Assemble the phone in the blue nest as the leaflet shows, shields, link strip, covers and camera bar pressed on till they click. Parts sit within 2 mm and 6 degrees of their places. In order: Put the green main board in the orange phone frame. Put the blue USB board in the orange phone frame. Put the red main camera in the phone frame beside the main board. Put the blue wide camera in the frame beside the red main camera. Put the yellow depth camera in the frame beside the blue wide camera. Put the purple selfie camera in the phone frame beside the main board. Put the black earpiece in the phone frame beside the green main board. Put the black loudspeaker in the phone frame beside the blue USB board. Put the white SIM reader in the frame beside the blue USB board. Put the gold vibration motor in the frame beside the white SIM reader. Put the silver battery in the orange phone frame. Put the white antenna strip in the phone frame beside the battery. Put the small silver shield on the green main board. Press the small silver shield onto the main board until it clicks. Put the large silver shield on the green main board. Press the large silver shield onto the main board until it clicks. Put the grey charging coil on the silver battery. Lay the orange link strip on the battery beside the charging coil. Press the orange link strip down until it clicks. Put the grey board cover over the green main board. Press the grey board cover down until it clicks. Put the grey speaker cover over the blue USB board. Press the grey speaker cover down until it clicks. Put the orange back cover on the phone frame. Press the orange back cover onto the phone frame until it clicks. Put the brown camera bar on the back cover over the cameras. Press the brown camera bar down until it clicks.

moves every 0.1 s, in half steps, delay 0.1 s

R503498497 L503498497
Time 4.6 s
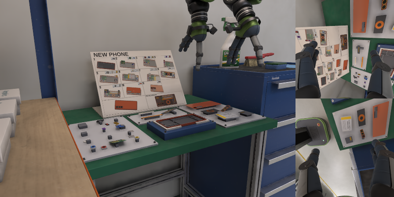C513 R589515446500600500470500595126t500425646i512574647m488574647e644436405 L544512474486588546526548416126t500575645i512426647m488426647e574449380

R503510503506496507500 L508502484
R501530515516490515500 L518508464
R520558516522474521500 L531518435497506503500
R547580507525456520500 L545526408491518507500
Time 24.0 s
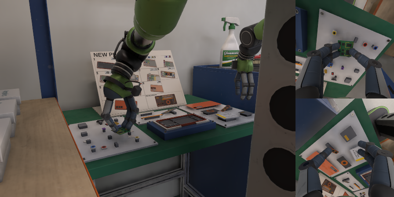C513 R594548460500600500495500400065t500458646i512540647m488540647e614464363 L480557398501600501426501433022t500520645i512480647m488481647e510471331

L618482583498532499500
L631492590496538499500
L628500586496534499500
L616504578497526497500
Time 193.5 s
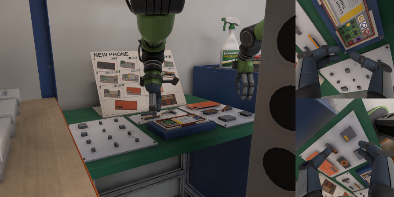C513 R594548459500600500495500400066t500458645i512541647m488541647e614464363 L506557425505599511496511401020t500519629i512482631m488482631e506473354

L479500492489400485500
L478500492485400488500
L478500492483400487500
L478500492483400489500
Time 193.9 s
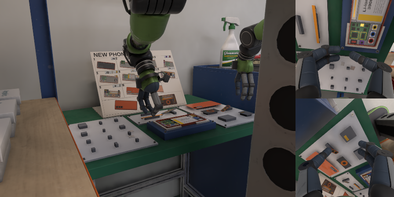C513 R594548459500600500495500400066t500458645i512541647m488541647e614464363 L502557424506599509552504414020t500519629i512482631m488482631e505473354

L476502489485400490500
L476502489486400491500
L473502488488400491500
L471500487490400492500
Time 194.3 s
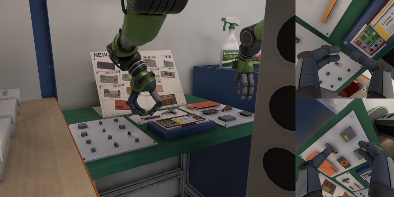C513 R594548459500600500495500400066t500458645i512541647m488541647e614464363 L498557423509600504590494456020t500519629i512482631m488482631e506473352

L465500485490402492500
L459502483492410493500
L451506482493424495500
L448512480494450498500
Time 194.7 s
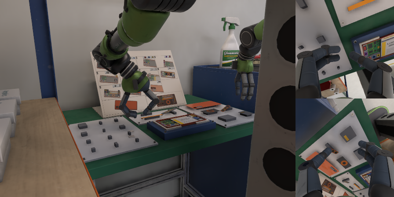C513 R594548459500600500495500400066t500458645i512541647m488541647e614464363 L493557421512599503599488511020t500519629i512482631m488482631e509473347

L449514481
L463518486
L481518493
L494514498
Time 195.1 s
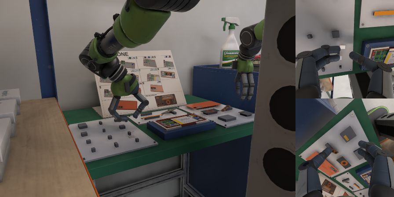C513 R594548459500600500495500400066t500458645i512541647m488541647e614464363 L485560418512599503594487532020t500519629i512482631m488482631e510473347

L501508498
L501504498
hold
hold
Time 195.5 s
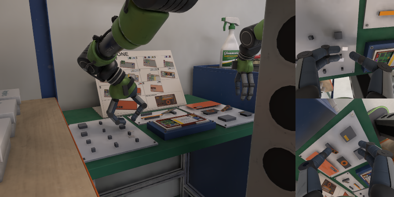C513 R594548459500600500495500400066t500458645i512541647m488541647e614464363 L484562418512599503594488532020t500519629i512482631m488482631e509473348

hold
L504516500502500501500
L506532500
L506540500
L504534500
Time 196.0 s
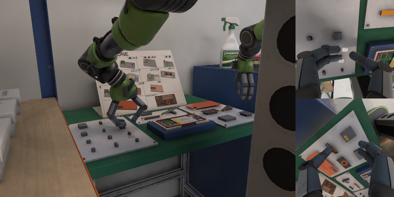C513 R594548459500600500495500400066t500458645i512541647m488541647e614464363 L484564418512599504594488532020t500519629i512482631m488482631e509473348

L504524500
L502516501
L502510501
hold
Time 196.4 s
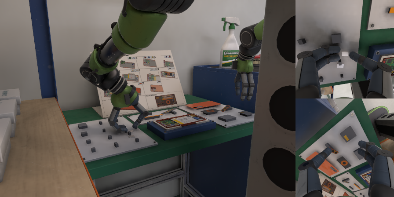C513 R594548459500600500495500400066t500458645i512541647m488541647e614464363 L485569418512599504594488532020t500519629i512482631m488482631e508473350

L503504499
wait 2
Lt500496500i500503501m500503501
Lt500495500i500504501m500504501
Lt500495500i500504501m500504501
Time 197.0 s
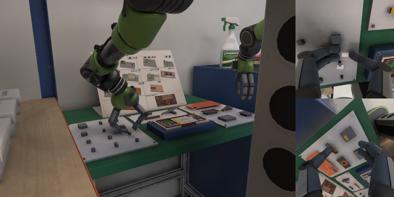C513 R594548459500600500495500400066t500458645i512541647m488541647e614464363 L485569418511599504594488532016t500517629i512484630m488484630e507473350

Lt500495500i500504501m500504501
Lt500495500i500505500m500504500
Lt500495500m500504500
Lt500500499i500505501m500500501
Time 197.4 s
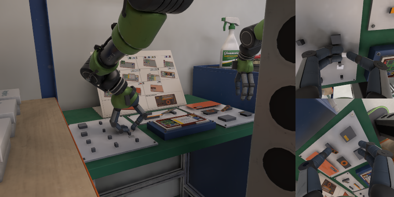C513 R594548459500600500495500400066t500458645i512541647m488541647e614464363 L485569418511599504594488532006t500512630i512489630m488488630e507473350

L501502498t500500499i500505500
Li500505500
Lt500497499i500500499m500501500
Lt500496499
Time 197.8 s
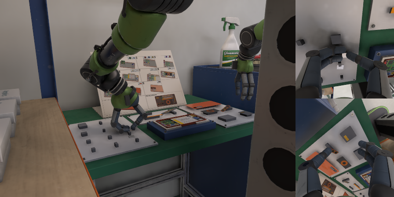C513 R594548459500600500495500400066t500458645i512541647m488541647e614464363 L485569418511599504594488532003t500512629i512495630m488489630e507473350

L501496498m500501500
L501492498
L501484498
L501476498
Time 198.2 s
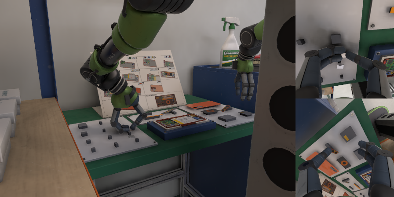C513 R594548459500600500495500400066t500458645i512541647m488541647e614464363 L485569418512599504594488532003t500510629i512493630m488488631e507473350

L501470498
L499466497
L499470497
L501476498
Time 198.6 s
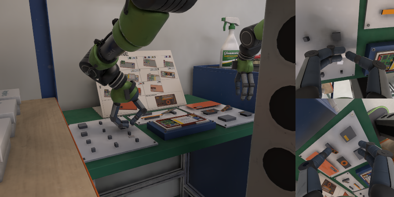C513 R594548459500600500495500400066t500458645i512541647m488541647e614464363 L485564418511599504594488532003t500510629i512493630m488488631e509473348

L500486500
hold
hold
hold
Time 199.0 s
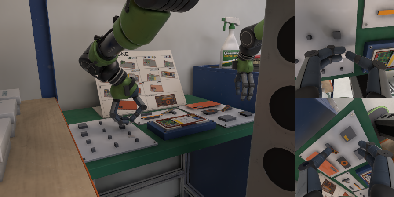C513 R594548459500600500495500400066t500458645i512541647m488541647e614464363 L485562418512599504594488532003t500510629i512493630m488488631e510473347

L519484501
L544470503499500502500
L581464507498502506500
L610470509496502509500
L624482510498502510500
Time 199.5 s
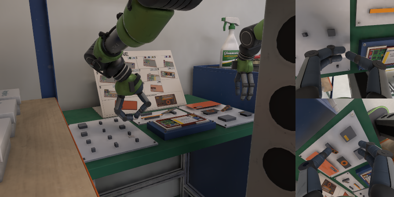C513 R594548459500600500495500400066t500458645i512541647m488541647e614464363 L490558419510599503594489532003t500510629i512493630m488488631e511473344

L622496510498502510500
L602506506
L577514505
L547518505
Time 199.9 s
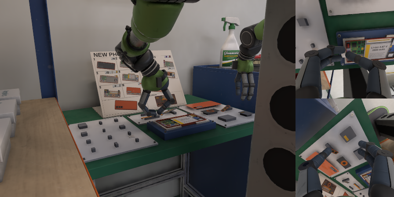C513 R595548459500600500495500400066t500458645i512541647m488541647e614464363 L508556420504600502595495531003t500510629i512493630m488488631e510472335

L525518503
L508514501
L503510499
hold
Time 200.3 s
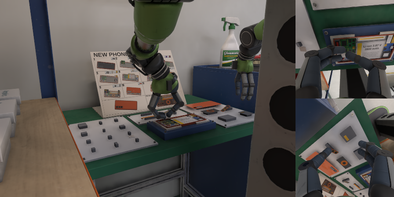C513 R594548459500600500495500400066t500458645i512541647m488541647e614464363 L516559421504600502595496531003t500510629i512493630m488488631e508472335

hold
hold
L501506498
L499512497
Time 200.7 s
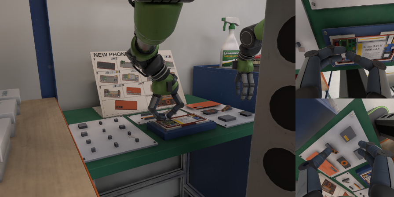C513 R594548459500600500495500400066t500458645i512541647m488541647e614464363 L516560421504600502595495531003t500510629i512493630m488488631e508472336

L499514497
L498512499498500499500
L500508500
L500506500
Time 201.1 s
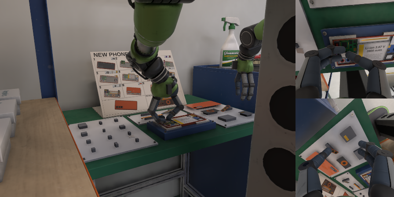C513 R594548459500600500495500400066t500458645i512541647m488541647e614464363 L515562421504600501595495531003t500510629i512493630m488488631e508472336

hold
hold
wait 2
Lt500501499i500497500m500500499
Lt500506500i500492501m500496500
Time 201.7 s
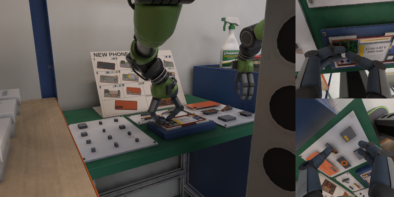C513 R594548459500600500495500400066t500458645i512541647m488541647e614464363 L515563420505600501595495531003t500510629i512493630m488488631e508472337

Lt500510500i500489501m500494500
Lt500510501
Lt500508500i500494500m500496500
hold
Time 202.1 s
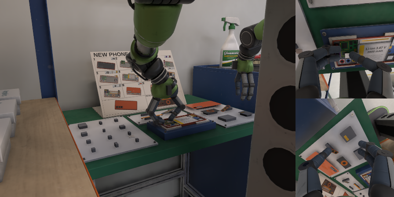C513 R594548459500600500495500400066t500458645i512541647m488541647e614464363 L515563421505600501595495531020t500520630i512483631m488482631e508472337

hold
hold
L501496498
L501492498t500499500
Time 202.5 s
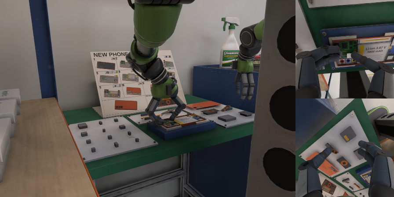C513 R595548459500600500495500400066t500458645i512541647m488541647e614464363 L515563421505600501595495531025t500523629i512481630m488481631e508472337

L501484498
L501476498t500498500
L501474498
L500474500
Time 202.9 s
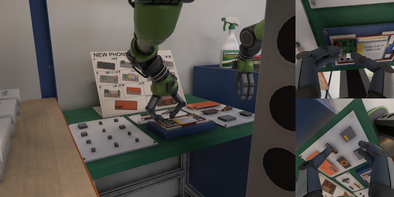C513 R594548459500600500495500400066t500458645i512541647m488541647e614464363 L516560420505600501595495531023t500521629i512481630m488481631e508472336

L500482500t500499500
L500486500
hold
hold
